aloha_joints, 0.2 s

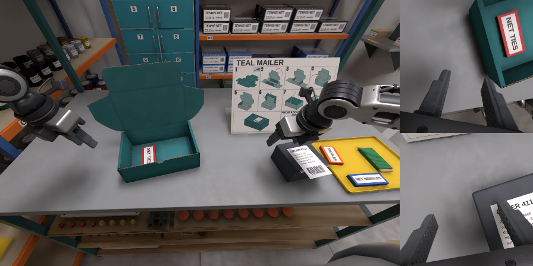R joints 100 88 -113 128 67 -67 52, 380 -360 127, 34 -4 -94, -12 -99 0, 77. L joints 72 50 -68 97 82 -85 13, 496 213 161, 15 -20 -97, -52 -85 9, 40. Torso joints 475. Base. Head -15 45. Camera 119 -21 500, 68 -18 -71, -26 -97 0
[1.254, 0.873, -1.187, 1.698, 1.425, -1.487, 0.231, 0.36, 1.748, 1.535, -1.964, 2.227, 1.164, -1.167, 0.905, 0.70, 0.475, 0.000, 0.000, 0.000, -0.260, 0.784]

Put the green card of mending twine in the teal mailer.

[1.258, 0.872, -1.186, 1.698, 1.426, -1.492, 0.233, 0.36, 1.805, 1.735, -1.977, 2.160, 1.234, -1.158, 0.637, 0.70, 0.473, 0.000, 0.000, 0.000, -0.259, 0.784]
